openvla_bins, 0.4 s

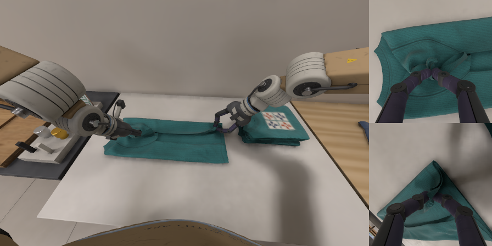R 140 16 522, -43 43 79, 56 81 -13, 0, tips 0 -8 147, 0 9 147. L -202 41 486, 9 22 97, 98 14 -12, 0, tips 0 9 147, 0 -6 147. Base. Head 5 49. Camera 445, 0 -65 -76

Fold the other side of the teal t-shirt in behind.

128 128 128 128 128 128 63 128 112 131 128 146 132 128 128 128 128 128 128 83 128 153 135 128 96 138 128 128 128 128 128
